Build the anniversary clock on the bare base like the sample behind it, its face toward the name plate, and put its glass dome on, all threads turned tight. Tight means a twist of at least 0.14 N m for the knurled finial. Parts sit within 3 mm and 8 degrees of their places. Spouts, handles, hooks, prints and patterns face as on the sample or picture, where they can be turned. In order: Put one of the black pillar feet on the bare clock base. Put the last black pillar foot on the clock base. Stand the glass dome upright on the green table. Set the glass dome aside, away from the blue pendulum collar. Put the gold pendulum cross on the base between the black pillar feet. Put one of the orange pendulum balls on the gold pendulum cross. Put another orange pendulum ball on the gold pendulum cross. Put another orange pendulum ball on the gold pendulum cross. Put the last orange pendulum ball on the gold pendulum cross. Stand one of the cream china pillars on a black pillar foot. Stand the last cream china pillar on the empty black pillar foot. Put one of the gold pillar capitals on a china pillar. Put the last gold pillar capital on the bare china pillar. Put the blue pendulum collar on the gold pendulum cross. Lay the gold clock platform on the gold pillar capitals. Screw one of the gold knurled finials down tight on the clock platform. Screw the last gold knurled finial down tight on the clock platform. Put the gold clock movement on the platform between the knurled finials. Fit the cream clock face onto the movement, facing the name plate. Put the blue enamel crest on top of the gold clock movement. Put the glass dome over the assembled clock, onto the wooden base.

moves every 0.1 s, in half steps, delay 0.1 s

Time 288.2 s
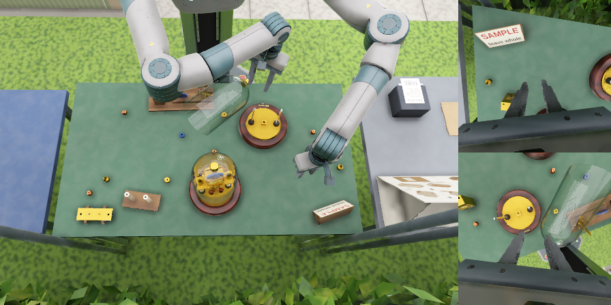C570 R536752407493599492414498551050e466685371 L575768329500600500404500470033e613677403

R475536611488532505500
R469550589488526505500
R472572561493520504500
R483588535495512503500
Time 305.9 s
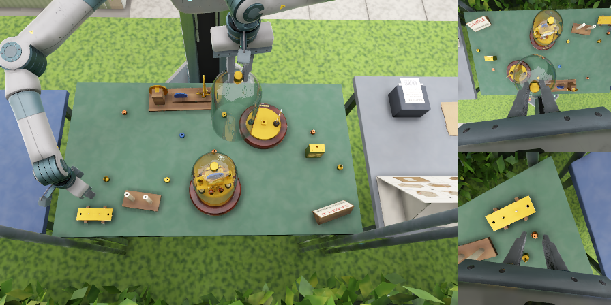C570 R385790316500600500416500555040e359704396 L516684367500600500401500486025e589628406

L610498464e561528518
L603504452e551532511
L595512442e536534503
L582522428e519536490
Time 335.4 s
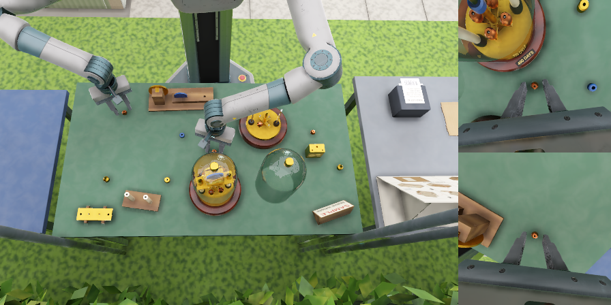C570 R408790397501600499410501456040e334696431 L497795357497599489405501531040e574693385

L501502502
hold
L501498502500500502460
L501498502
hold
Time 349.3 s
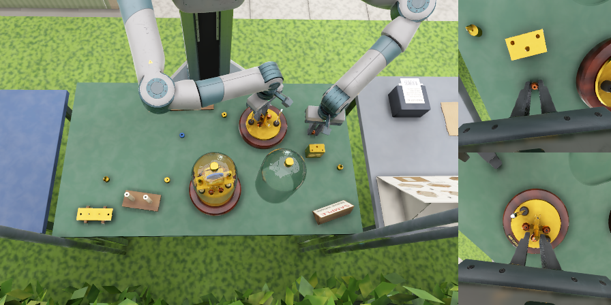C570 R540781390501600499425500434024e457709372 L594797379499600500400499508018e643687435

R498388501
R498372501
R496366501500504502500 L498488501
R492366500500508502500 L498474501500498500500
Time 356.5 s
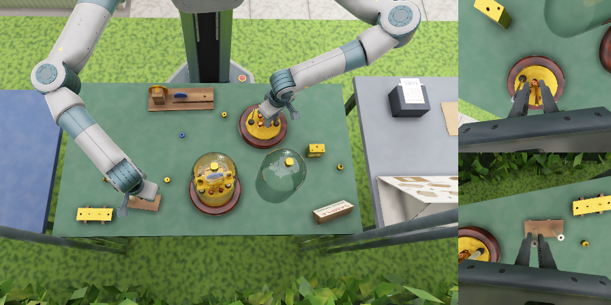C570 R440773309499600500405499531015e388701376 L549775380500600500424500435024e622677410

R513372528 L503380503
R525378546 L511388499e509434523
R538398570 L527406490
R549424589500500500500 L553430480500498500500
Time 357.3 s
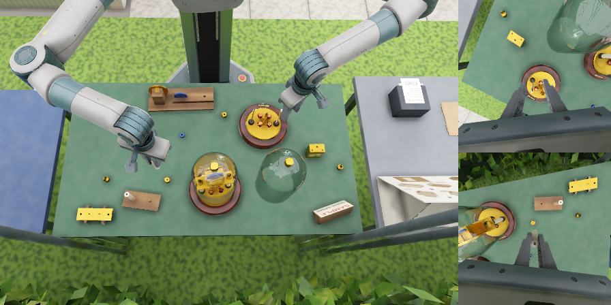C570 R454742332499600498405499531015e383687377 L563747373500600500424500434042e630661421

R597492597 L584506414
R603490590 L574504414
R608490586 L566504420
R609490582 L561506425
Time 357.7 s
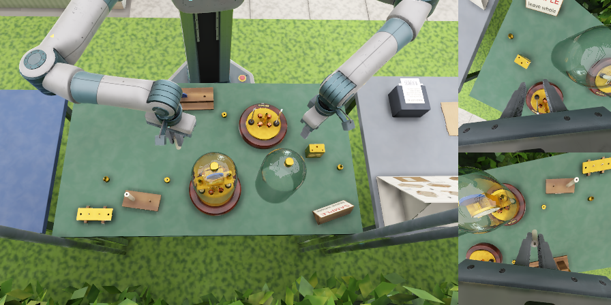C570 R471741348499600498405499531015e389686374 L578748357500600501425500434042e631664422

R613490576500500500500 L553510431498498500500
R613490574 L546516440
R614490573e608488474 L534518455e481512477
R614488571 L519514474
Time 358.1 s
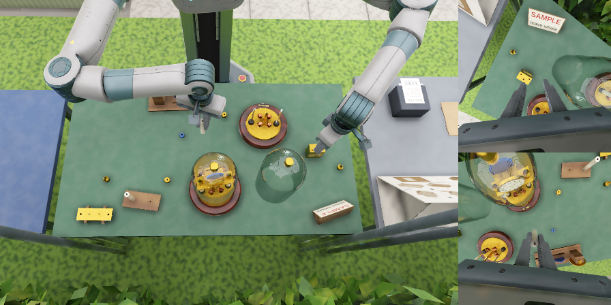C570 R493739363498600498405499531015e411684368 L588751344499600501426500433042e629668418

R612488570 L507510489
R612488570499500498500
R612490570
R612490570
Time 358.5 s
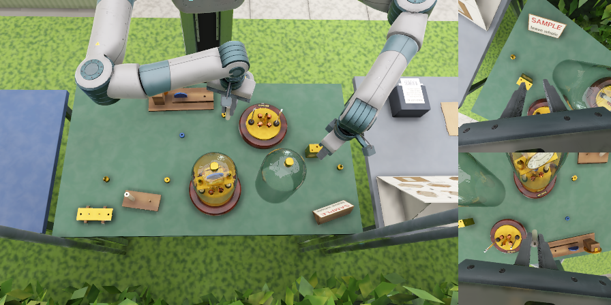C570 R511738373498600497405499531015e426682366 L589752343500600500426500433042e628668417

R603490566e609460509
R585490555e594458512
R560492538498500500500e567468511
R537494526e544492507
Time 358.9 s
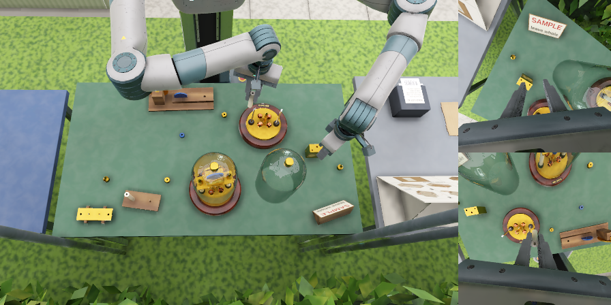C570 R529736384498600497405499531015e446677367 L589752343500600500426500433042e628668417

R517498515e524502504
Re508500502
hold
hold
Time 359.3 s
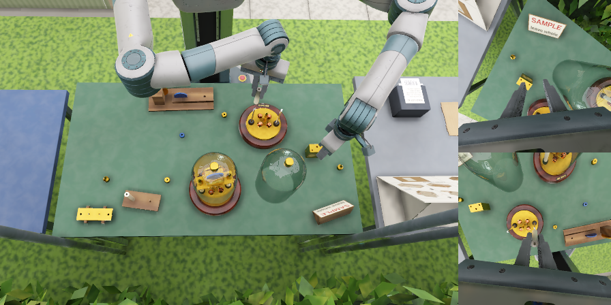C570 R533736386498600497405499531015e452675368 L589752343500600500426500433042e628668417

hold
hold
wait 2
R494500500 L496496501
hold
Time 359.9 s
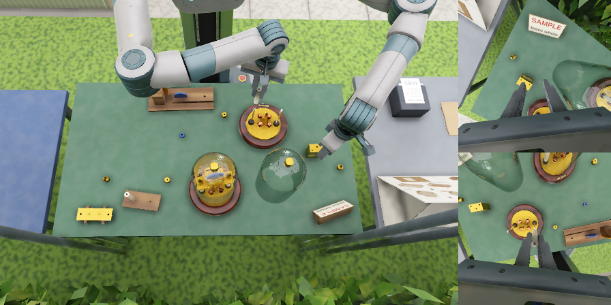C570 R533736386498600497405499531015e452675368 L589752343500600500426500433042e628668417

L495496503
hold
hold
hold
R498512501 L498498501
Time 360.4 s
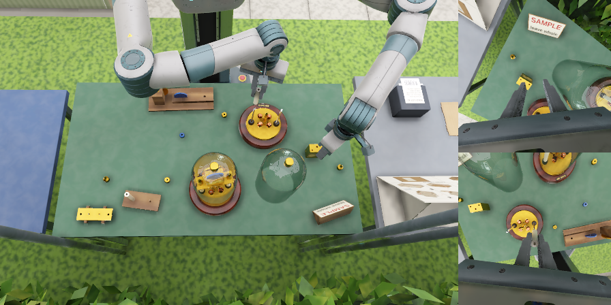C570 R532736386498600497405500531015e451675368 L589752343500600500426500433042e628668417

R498526501
R498538501
R498540501
R498532501
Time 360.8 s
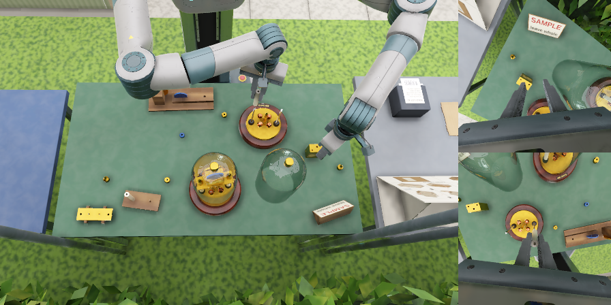C570 R532741386498600497405499531015e451679368 L589752343500600500426500433042e628668417

R498522501
R497516503
R497514503
R499518504
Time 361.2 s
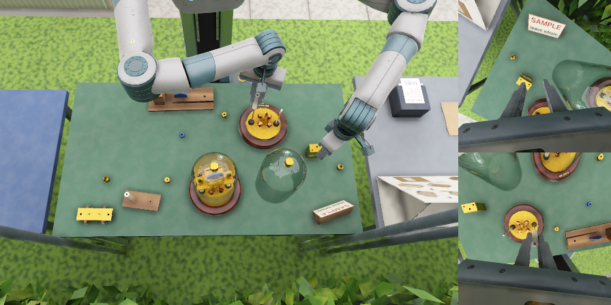C570 R532745386498600497405499531015e451681367 L589752343500600500426500433042e628668417

R497524503
R498536501504500499500
R496546499507500498500
R496560499
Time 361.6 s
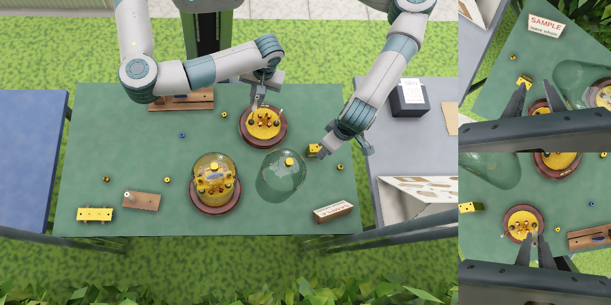C570 R533750386499600497405500531015e451684367 L589752343500600500426500433042e628668417

R496568499505500497500
R496572501
R498572501
R498566501
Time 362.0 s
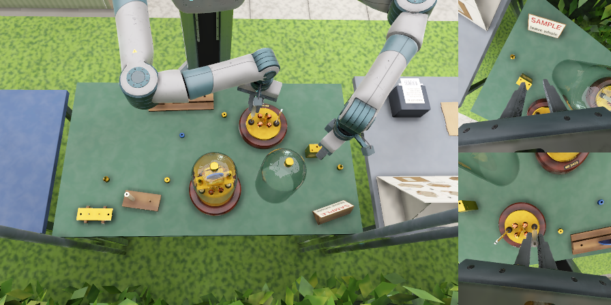C570 R532761385500600501405500531015e449692367 L589752343500600500426500433042e628668417

R498558501
R498538501
R498522501
hold
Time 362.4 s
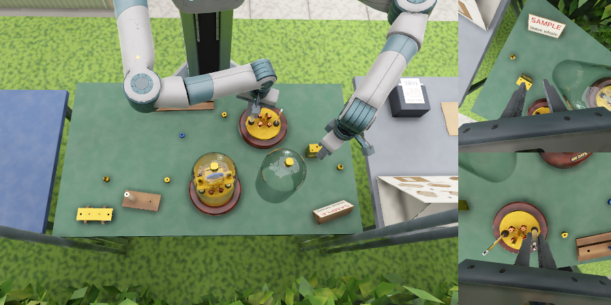C570 R532772385500600501405500531015e449699368 L589752343500600500426500433042e628668417

hold
hold
R498500501500500500510
hold
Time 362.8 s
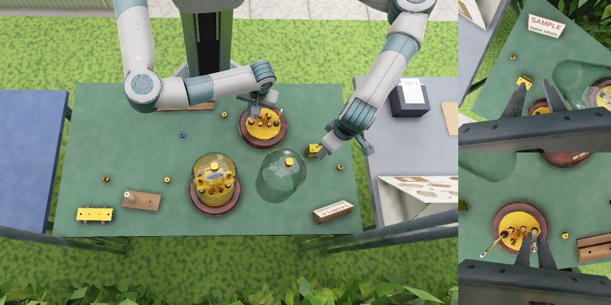C570 R532773385500600500405500531016e449700368 L589752343500600500426500433042e628668417

hold
hold
R497490503
R497476503
R498450501
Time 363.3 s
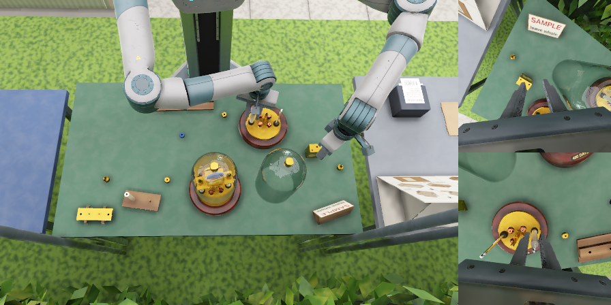C570 R532773385500600501405500531025e449700368 L589752343500600500426500433042e628668417

R498418501
R494392500
R486378498500504500500
R465384493500506500500
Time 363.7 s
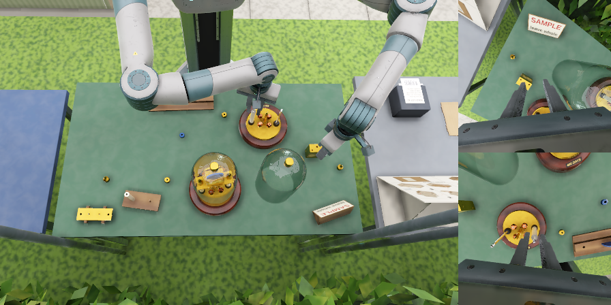C570 R532761385500600500405500531025e449692367 L589752343500600500426500433042e628668417

R436398486500510500500
R407426478500510502511
R386458471500512502500
R379484465502512500500
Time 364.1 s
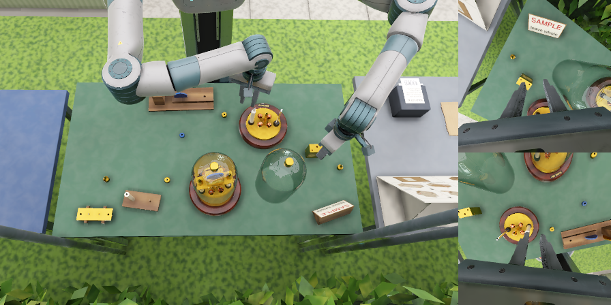C570 R523743383500600500407500536036e440681366 L589752343500600500426500433042e628668417

R376500460502512500500
R378508452502512500500
R382510447500514502500
R386510438500516502500
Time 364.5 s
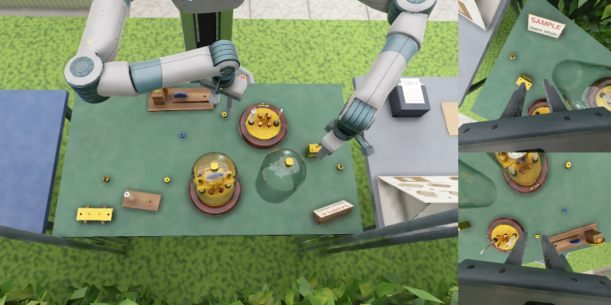C570 R502742376500600501410500543036e417681367 L589752343500600500426500433042e628668417

R389510432500516502500
R391510426500516500500e404508529
R394512421500516500500e413504531
R397510418500516500500
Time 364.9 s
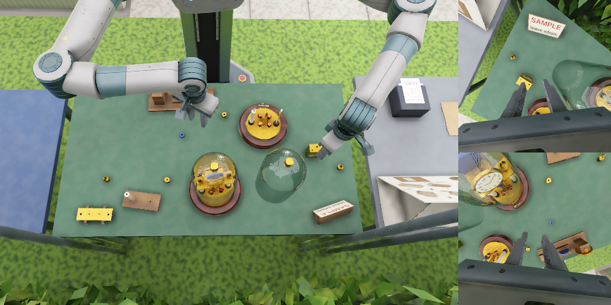C570 R482744364500600501414500551036e398683371 L589752343500600500426500433042e628668417

R402512417500516502500
R404510415498514501500
R405510414498514501500
R405508412498514500500
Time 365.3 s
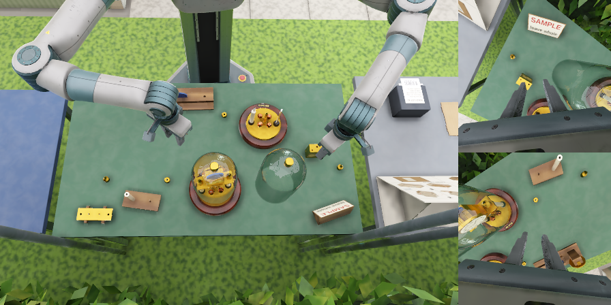C570 R464746349500600501419499559036e384684377 L589752343500600500426500433042e628668417

R405508412498516500500
R405510414500514502500
R405514414500514502500
R406522416500512502500
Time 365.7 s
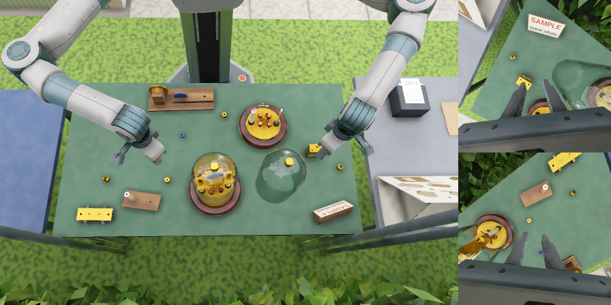C570 R447748333500600501425499566036e377685380 L588752343500600500426500433042e628668417

R410534417498512501500
R416552425498512501500
R428574436498510501500
R448584454498508501500
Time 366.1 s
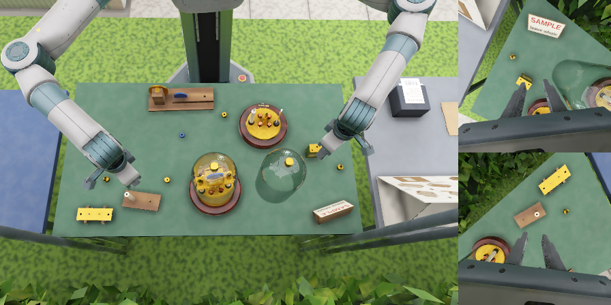C570 R431754317500600502430499572036e376688381 L588752343500600500426500433042e628668417

R468582471498506501500
R487564486
R497540497
R500520502
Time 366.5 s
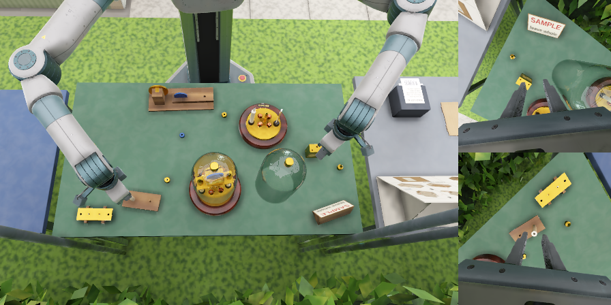C570 R424768311500600502433499575036e377694381 L588752343500600500426500433042e628668417

hold
R501502502
hold
hold
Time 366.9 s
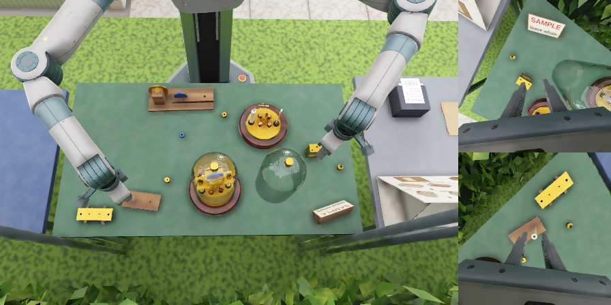C570 R424771311499600501433499575036e377696381 L588752343500600500426500433042e628668417

hold
hold
hold
R503496505
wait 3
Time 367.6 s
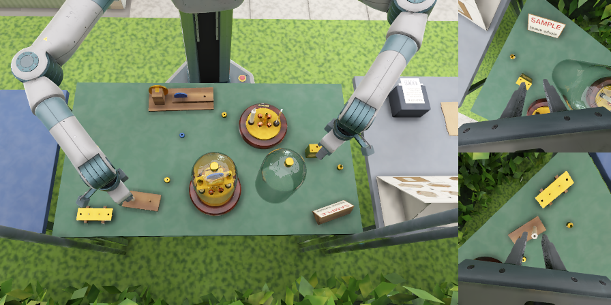C570 R424771311499600501433499575036e377696381 L588752343500600500426500433042e628668417

R499508504
R499518504
R499536504
R500546502
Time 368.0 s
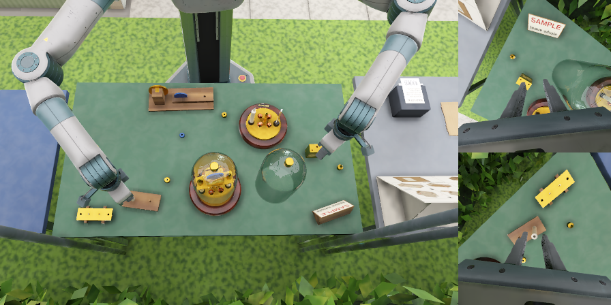C570 R424773311499600501433499575036e377696381 L588752343500600500426500433042e628668417

R501548502
R500540502
R499528504
R500516502
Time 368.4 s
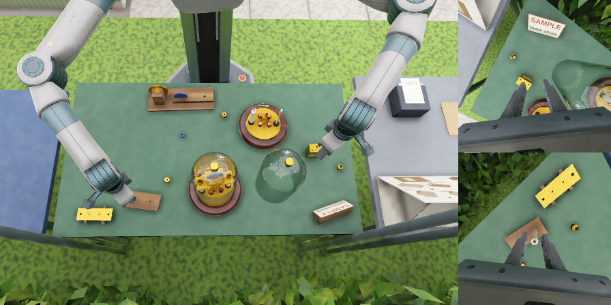C570 R424781311499600501433499575036e378700381 L588752343500600500426500433042e628668417

hold
hold
hold
R500498502500500500464
hold
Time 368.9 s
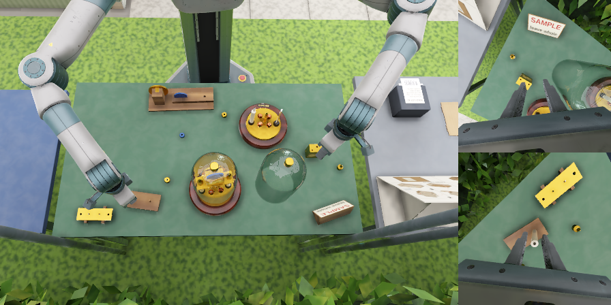C570 R424783311499600501433499575036e378702381 L588752343500600500426500433042e628668417

hold
hold
R501490504 L502498499
R501478504 L509498490
R501450502e499474498 L519498476
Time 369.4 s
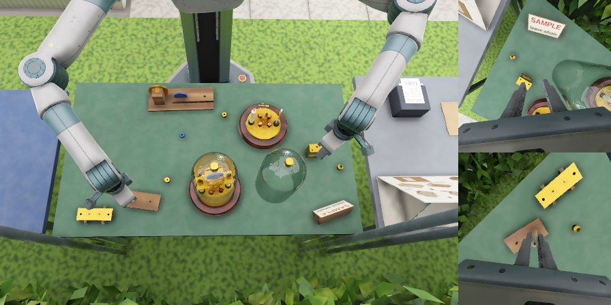C570 R424782311499600501433499575015e378701381 L589752343500600500426500433042e628668417

R501420504e497460495 L531498460
R510396511e495450497 L535498453
R524386527e492446500 L534498457
R542392544 L525498467
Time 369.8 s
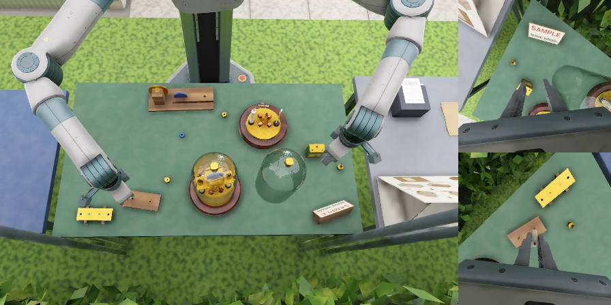C570 R425771312499600501434499575015e376695382 L593752336500600500426500433042e625669414

R558406562500500500500 L518498480
R571428576 L509496490
R581450587
R589466589
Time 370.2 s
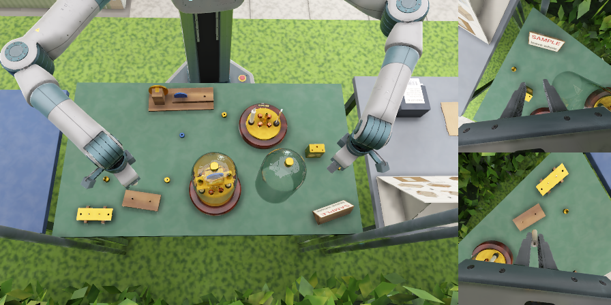C570 R434754321499600500433500575015e374687382 L597752331500600500426500433042e623670412

R593474588
R598476585
R601478582500500500500
R606476577
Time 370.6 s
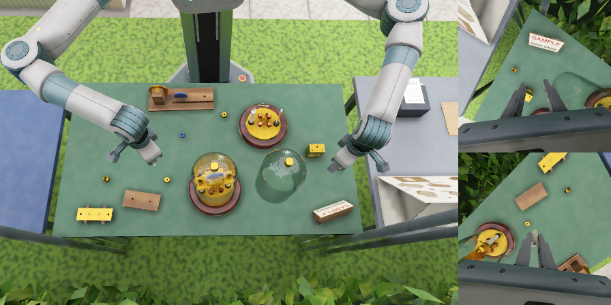C570 R450749336499600500434500575015e377686380 L597752331500600500426500433042e623670412

R608476571
R611476566
R613478560e590484461 Le493502494
R614478556500500500500
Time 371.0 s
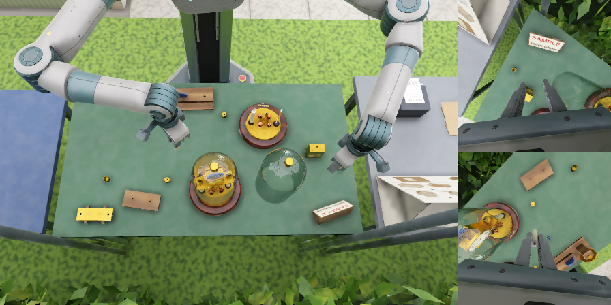C570 R469745348499600499434500575015e389684375 L597752331500600500426500433042e623670412

R615476552
R617476553
R617476551500500500500
R618478549
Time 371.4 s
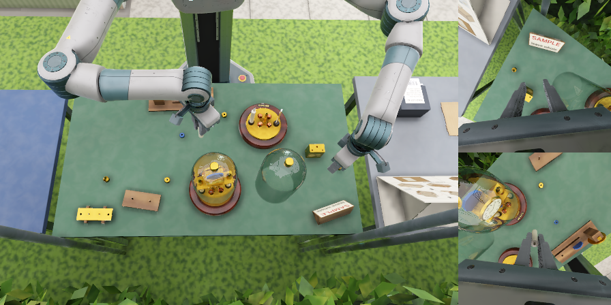C570 R489741358498600499434499575015e406681369 L597752331500600500426500433042e623670412

R618476549
R616476548498500500500
R615476550 L498498501
R615476550
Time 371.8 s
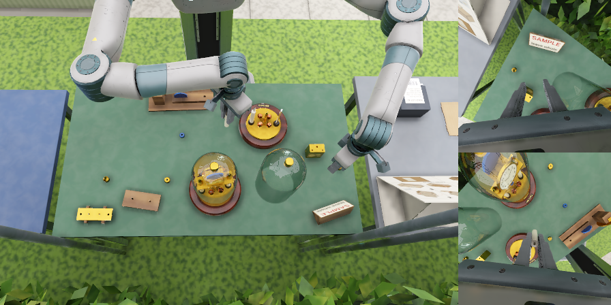C570 R511737366498600499434499575015e428678366 L597752331500600500426500433042e623670412

R614476548
R612478547
R608480544
R606486546498500500500
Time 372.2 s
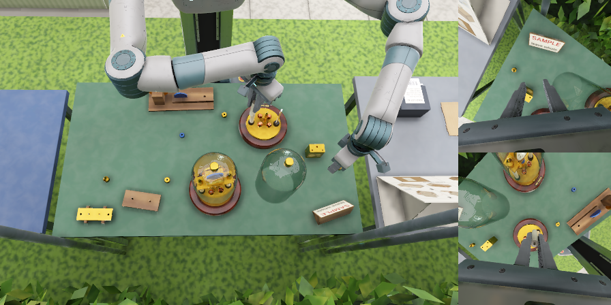C570 R531733374497600499434499575015e449674367 L597752331500600500426500433042e623670412

R602492545
R593504540
R574514532
R550522521
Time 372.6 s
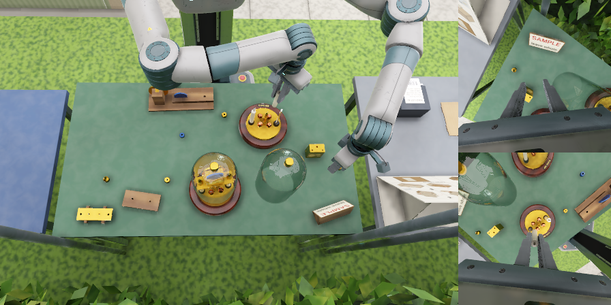C570 R550732382497600498434499575015e468673373 L597752331500600500426500433042e623670412

R526520513
R507514506
R499506504
hold
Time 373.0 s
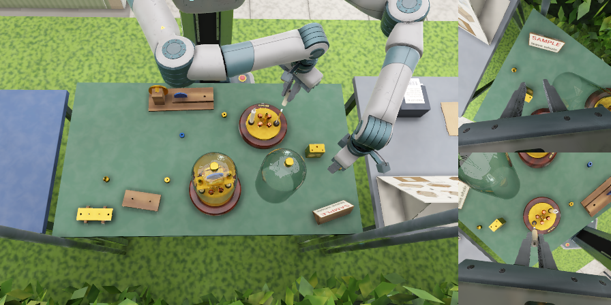C570 R557736385497600498434499575015e475675375 L597752331500600500426500433042e623670412

hold
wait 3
R496498501
hold
R496498501
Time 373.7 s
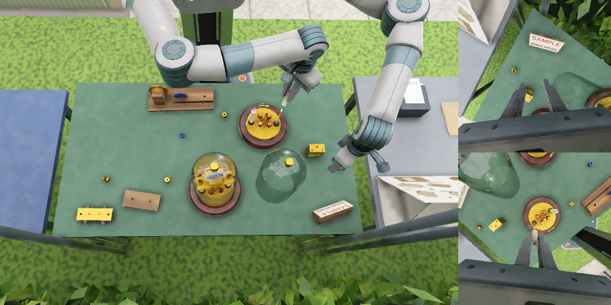C570 R557736385497600498434500575015e475675375 L597752331500600500426500433042e623670412

hold
hold
R496512501
R496526501
R496538501
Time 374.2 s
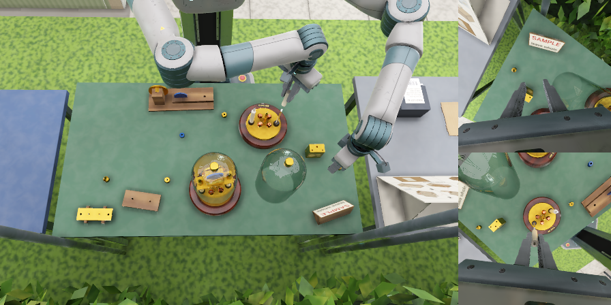C570 R557737384497600498434500575015e474675375 L597752331500600500426500433042e623670412

R498538501
R498532501
R497522503
R499514504
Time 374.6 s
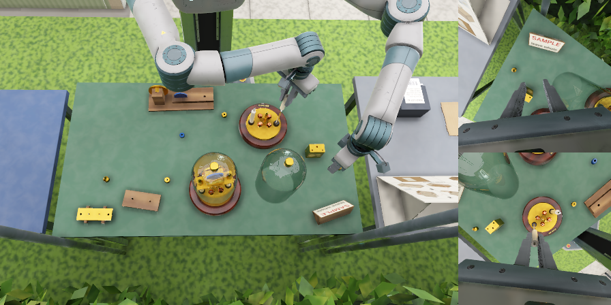C570 R556744384497600498434499575015e474679374 L597752331500600500426500433042e623670412

R499514504
R500518502
R498526501
R496536501501500496500
